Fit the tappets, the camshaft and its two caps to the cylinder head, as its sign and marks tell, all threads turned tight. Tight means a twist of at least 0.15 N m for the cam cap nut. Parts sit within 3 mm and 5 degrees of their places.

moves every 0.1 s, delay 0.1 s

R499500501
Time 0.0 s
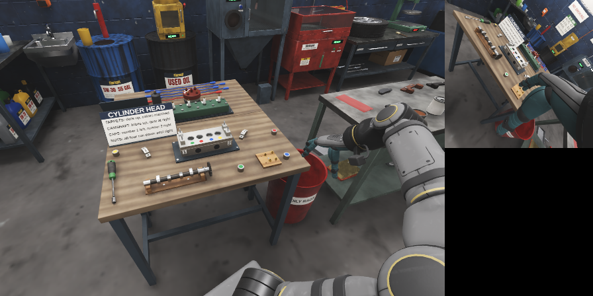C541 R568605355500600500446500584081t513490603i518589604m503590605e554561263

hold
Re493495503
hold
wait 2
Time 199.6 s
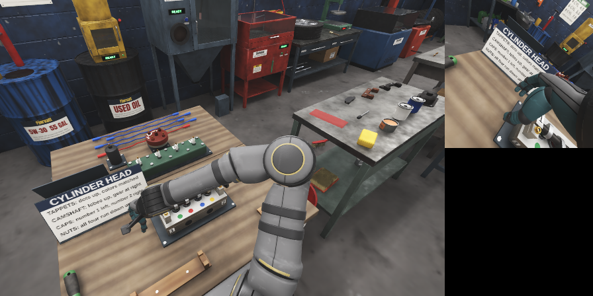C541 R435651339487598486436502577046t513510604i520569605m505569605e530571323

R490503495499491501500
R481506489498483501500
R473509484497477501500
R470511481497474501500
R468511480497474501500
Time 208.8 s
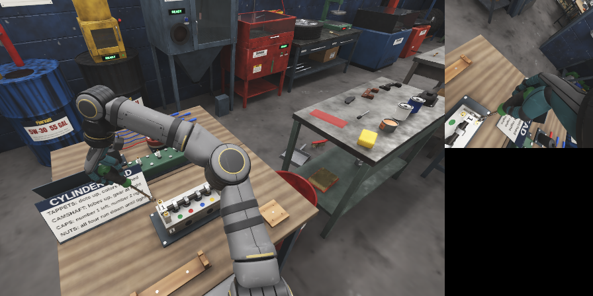C541 R425611350531593519416536458024t513521604i520555605m505558605e501584333

R502503505
R501501502
hold
hold
hold
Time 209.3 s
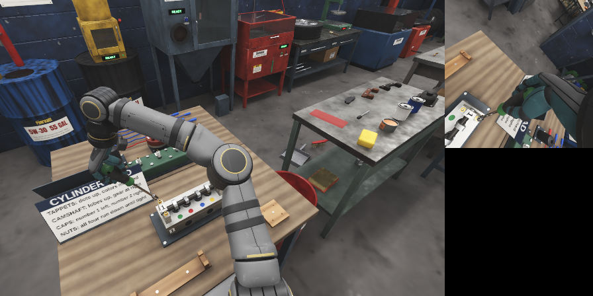C541 R426612352531593521417537459024t513521604i520555605m505558605e502585333

R503504499500500502500
R506508498500499503500
R507510499500499503500
R506510500
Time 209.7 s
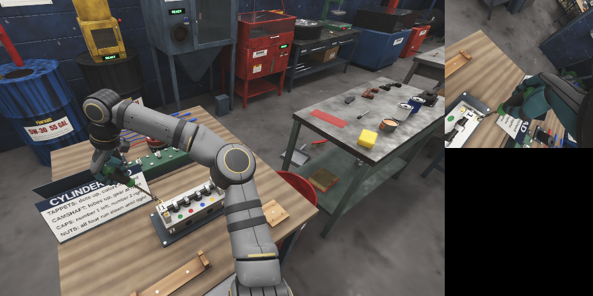C541 R427613351529593521416535459024t513521604i520555605m505558605e504585334

R504509501
R502507501
R503504501
R504502502500500501500
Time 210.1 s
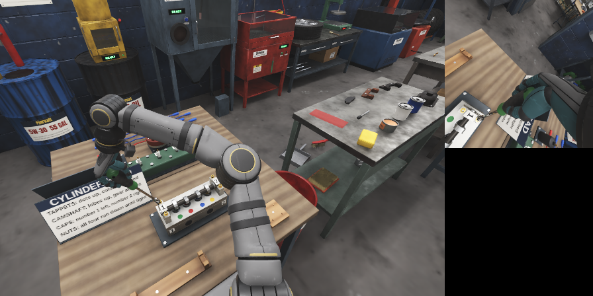C541 R428616352528594521416534458024t513521604i520555605m505558605e507586335

R508500505500501502500
R511499508499503504500
R514497510498506507500
R517497512497510510500
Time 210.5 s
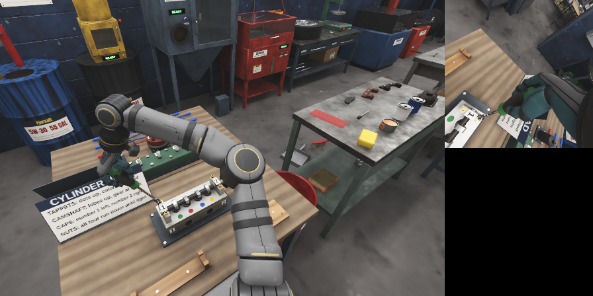C541 R435614351525595520415532459023t513521604i520555605m505558605e515585335

R518496512497514512500
R518497513498518513500e540508501
R514499510501524512500e537503498
R510500508503530510500
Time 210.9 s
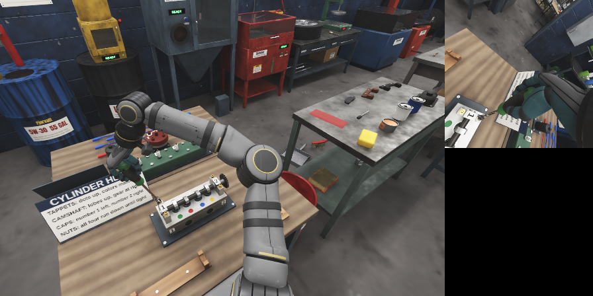C541 R439613354516598515406519471023t513521604i520555605m505558605e525586335

R506502505505535508500
R504502504506537507500t501528489
R503503503506538507500
R502503503506539507500e513473480
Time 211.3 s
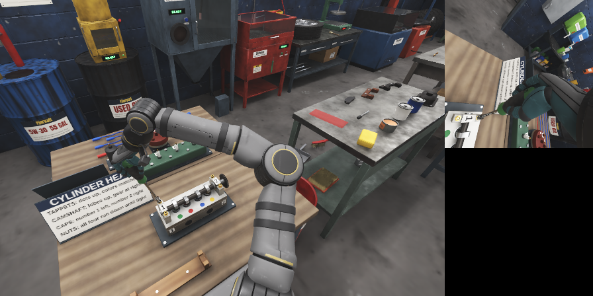C541 R441612356512598515401511507023t513521604i520555605m505559605e534583332

R502503503505539506500
R502503504505539506500
R503503504505539506500
R503502504505539506500e490470477
